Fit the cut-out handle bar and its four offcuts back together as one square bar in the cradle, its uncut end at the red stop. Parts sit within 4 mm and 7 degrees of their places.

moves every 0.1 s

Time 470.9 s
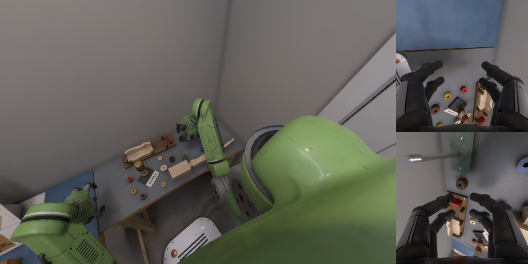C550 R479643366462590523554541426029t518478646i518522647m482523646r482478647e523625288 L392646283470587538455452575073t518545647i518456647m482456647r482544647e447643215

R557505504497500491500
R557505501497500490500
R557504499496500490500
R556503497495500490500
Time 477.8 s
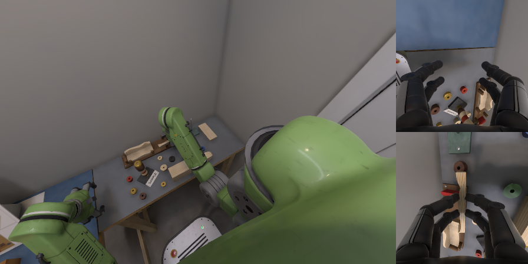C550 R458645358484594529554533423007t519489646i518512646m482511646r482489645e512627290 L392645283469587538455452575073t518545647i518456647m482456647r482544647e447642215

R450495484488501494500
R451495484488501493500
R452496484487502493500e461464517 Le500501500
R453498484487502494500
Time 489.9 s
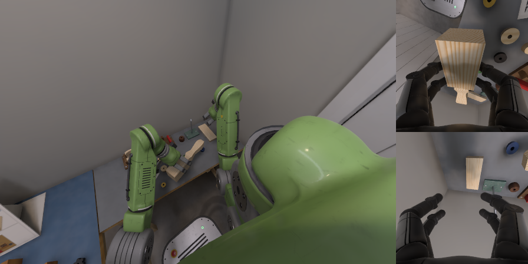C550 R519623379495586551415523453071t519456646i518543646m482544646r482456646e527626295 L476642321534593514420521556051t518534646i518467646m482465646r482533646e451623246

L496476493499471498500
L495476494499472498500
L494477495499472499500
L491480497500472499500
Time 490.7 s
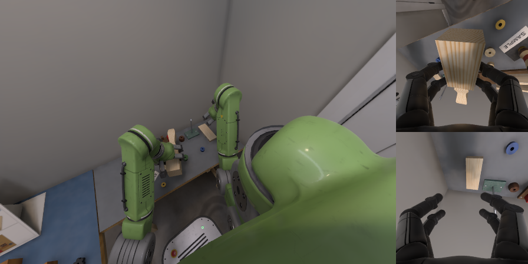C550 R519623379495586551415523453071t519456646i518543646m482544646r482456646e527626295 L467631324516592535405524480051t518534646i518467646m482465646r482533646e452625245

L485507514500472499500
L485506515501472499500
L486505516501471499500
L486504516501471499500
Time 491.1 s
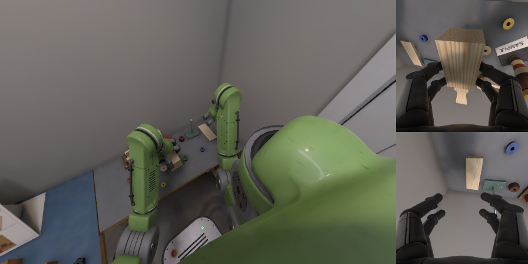C550 R519623379495586551415523453071t519456646i518543646m482544646r482456646e527626295 L461634331503592539422526444051t518534646i518467646m482465646r482533646e453629249

L486503516501472499500
L486502516502472500500
L486502516502472500500
L486502517502472499500
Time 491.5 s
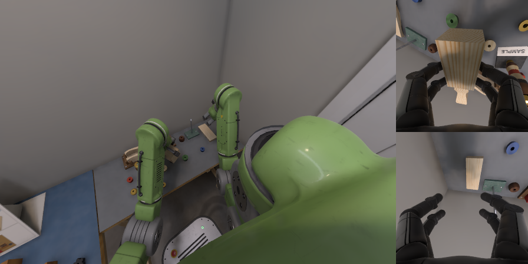C550 R519623379495586551415523453071t519456646i518543646m482544646r482456646e527626295 L455636338487592538450527418051t518534646i518467646m482465646r482533646e455629255

L486501517502472499500
L486501517502472500500
L486501517502472500500
L486502517502471500500
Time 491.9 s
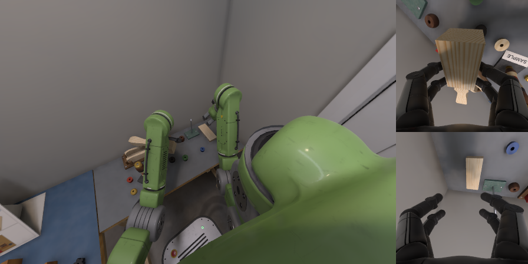C550 R518623379495586551415523453071t519456646i518543646m482544646r482456646e527626295 L448637346473591532487529405051t518534646i518467646m482465646r482533646e456626263

L486502517502471500500
L486503517502472500500
L486503517502472501500
L486504517501474501500
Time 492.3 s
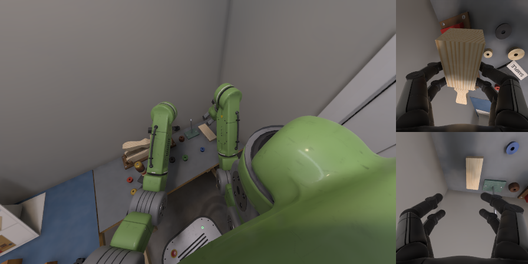C550 R518623378495586551415523453071t519456646i518543646m482544646r482456646e527626295 L442639353462590519526531409051t518534646i518467646m482465646r482533646e457620272

L487505515501478500500
L489507513501483500500
L491509510501488500500
L494508506501493500500
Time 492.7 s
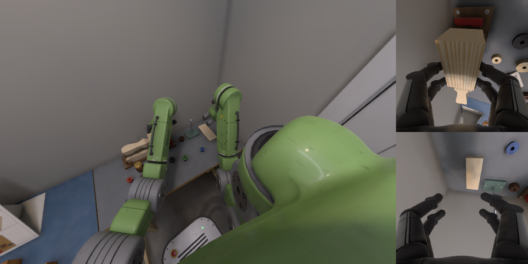C550 R518623378495586551415523453071t519456646i518543646m482544646r482456646e527626294 L438643358458590510547531417051t518534646i518467646m482465646r482533646e457614279

L497506502
L499503499501500500500
L500501498
hold
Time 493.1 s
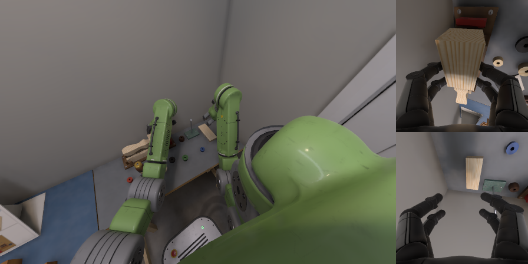C550 R519623378495586551415523453071t519456646i518543646m482544646r482456646e527626294 L437645359458590511548532418051t518534646i518467646m482465646r482533646e456614280

hold
hold
hold
L499498498
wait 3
L500500498
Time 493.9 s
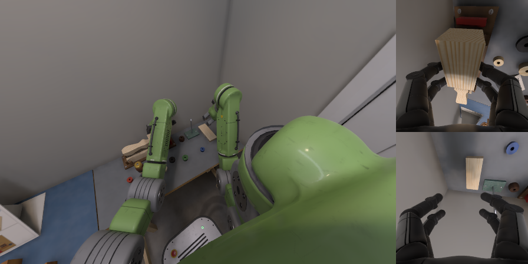C550 R519623378495586551415523453071t519456646i518543646m482544646r482456646e527626294 L437644359458590511547532418051t518534646i518467646m482465646r482533646e456614280

L500502498500499501500
L500504498
L500504498
L500505498
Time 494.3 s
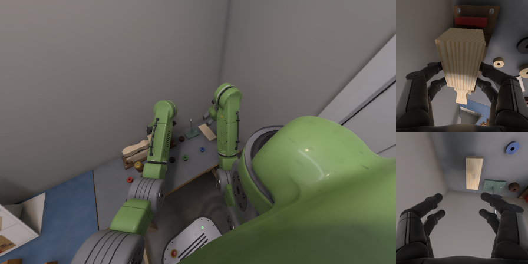C550 R519623378495586551415523453071t519456646i518543646m482544646r482456646e527626294 L437646359457590510548532418051t518534646i518467646m482465646r482533646e456614279

L500504497
L501502497
L500501498499500499500
L499502499496500498500
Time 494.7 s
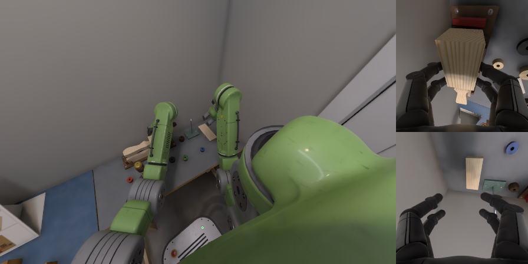C550 R519623378495586551415523453071t519456646i518543646m482544646r482456646e527626294 L437648359458590510548531418051t518534646i518467646m482465646r482533646e456615279

L498503500494500497500
L498503501493500495500
L498503502494500496500
L498503501496500497500
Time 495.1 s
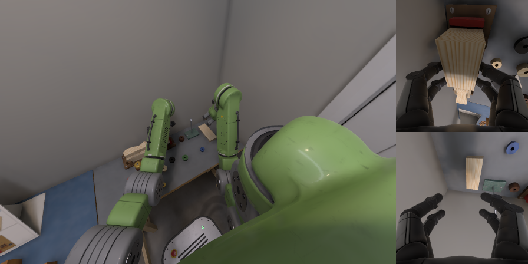C550 R519623378495586551415523453071t519456646i518543646m482544646r482456646e527626294 L437650359463593501550521416051t518534646i518467646m482465646r482533646e455609283

L499504500497500498500
L500504499498500498500
L500504499
L500504498
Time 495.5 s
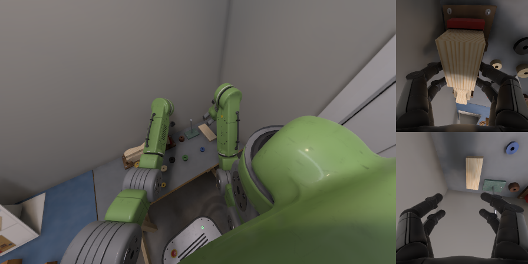C550 R519623378495586551415523453071t519456646i518543646m482544646r482456646e527626294 L436653360465594498550517415051t518534646i518467646m482465646r482533646e454607285

L500504498
L500505498
L500505498
L500504498
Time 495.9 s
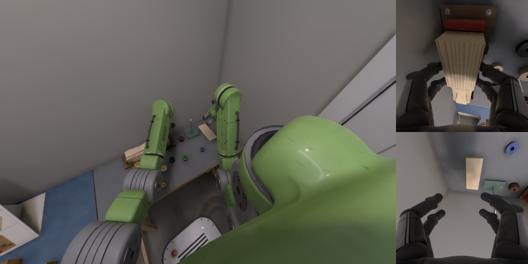C550 R519623378495586551415523453071t519456646i518543646m482544646r482456646e527626294 L437655360465594498550517415051t518534646i518467646m482465646r482533646e454608284

L499504498
L500503498
L500501498
hold
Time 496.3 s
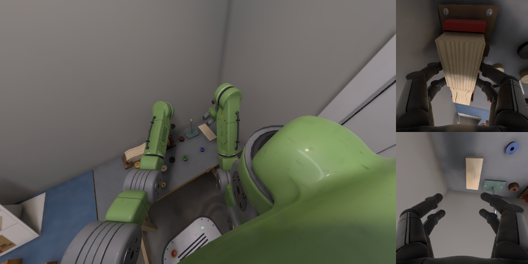C550 R519623378495586551415523453071t519456646i518543646m482544646r482456646e527626295 L436657360465594498550517415051t518534646i518466646m482465646r482532646e454608284

hold
Lt500491498i500512498m500512498r500488498
L500501498t500499500i500501500m500501500r500499500
Lt500501500i500499500m500499500r500501500
Lt500502500i500499500m500499500r500501500
Lt500502500i500499500m500499500r500502500
Lt500503500i500498500m500498500r500503500
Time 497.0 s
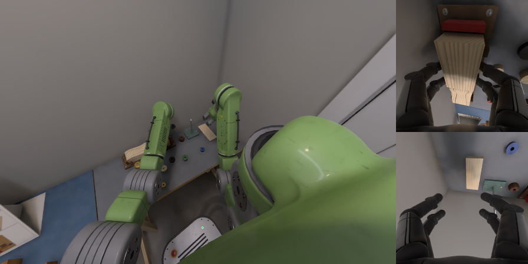C550 R519623378495586551415523453071t519456646i518543646m482544646r482456646e527626295 L436657360465594498550517415056t518536646i518464647m482462646r482534647e454608284

Lt500504500i500495500m500496500r500506500
Li500496500
Lt500502500m500499500
hold
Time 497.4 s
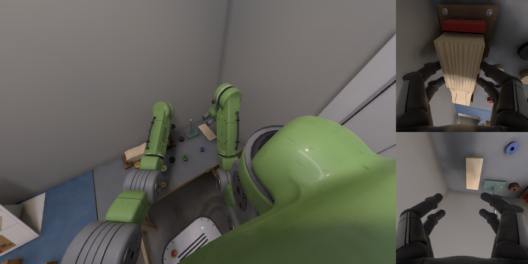C550 R519623378495586551415523453071t519456646i518543646m482544646r482456646e527626295 L436657360465594498550517415064t518540646i518460647m482459646r482540647e454608284

R501501497
R503505492
R507511485500500501500 L500497499
R511517479499499502500 L500494498
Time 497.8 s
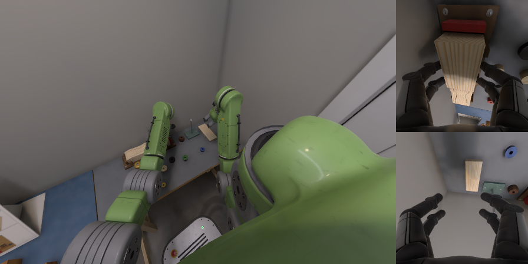C550 R519625377495586551415523453071t519456646i518543646m482544646r482456646e527629291 L436657360465594498550517415064t518540646i518460647m482460646r482540647e454608284

R511519480498499503500 L500489498
R506517487497499504500 L500484497
R497517501496499505500 L499477496t500503500i500497500m500497500r500503500
R486519520496498505500 L498472494501500500500
